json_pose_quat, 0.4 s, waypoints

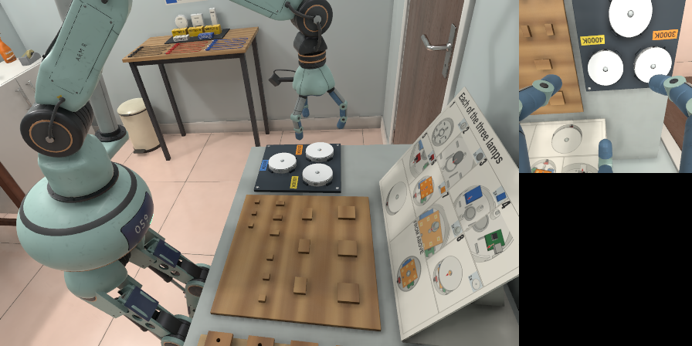R 509 189 182, 0 0 -100, 54 84 0, 104, tips 0 -60 147, 52 30 146, -52 30 147. Base. Camera 584 -547 617, -25 75 -61, 97 20 -14
{"arm": {"position": [0.509, 0.189, 0.182], "rotation": [0.001, -0.281, -0.960, 0.002], "gripper": 0.104, "thumb": [0.000, -0.060, 0.147], "index": [0.052, 0.030, 0.146], "middle": [-0.052, 0.030, 0.147]}, "base": [0.000, 0.000, 0.000]}

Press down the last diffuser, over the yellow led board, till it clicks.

{"arm": {"position": [0.509, 0.189, 0.191], "rotation": [0.002, -0.281, -0.960, 0.003], "middle": [-0.052, 0.030, 0.146]}}
